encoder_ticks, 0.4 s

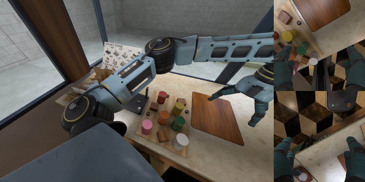R joints 9 121 16 118 -51 96 122, 342 -329 333, 0 0 -100, 0 100 0, 112, tips 19 -66 131, 19 66 131, -19 66 131, -19 -66 131. L joints 107 12 -88 69 -76 101 -31, 509 22 279, 0 0 -100, 0 -100 0, 112, tips 19 66 131, 19 -66 131, -19 -66 131, -19 66 131. Torso joints 625. Base. Head 55 45. Camera 100 65 568, 41 58 -71, 82 -58 0
2156,3423,2229,3386,1471,3144,3432,112,19,-66,131,19,66,131,-19,66,131,-19,-66,131,3267,2181,1048,2836,1182,3198,1697,112,19,66,131,19,-66,131,-19,-66,131,-19,66,131,625,0,0,2048,2671,2560

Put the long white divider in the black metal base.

2156,3424,2229,3386,1472,3144,3433,112,19,-66,131,19,66,131,-19,66,131,-19,-66,131,3266,2220,1047,2887,1185,3195,1732,100,19,54,131,19,-54,131,-19,-54,131,-19,54,131,625,0,0,2048,2674,2560
